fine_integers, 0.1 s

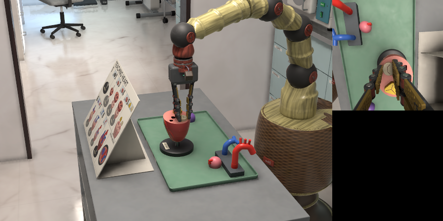R 714 21 155, 1 3 -100, 91 -41 0, 23. Base. Camera 1688 1173 870, -56 -71 -42, -79 62 -1
71402,2063,15482,-26230,-16908,-415,2269,0,0,0

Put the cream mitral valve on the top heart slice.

71429,2060,15495,-26229,-16906,-443,3769,2,9,4
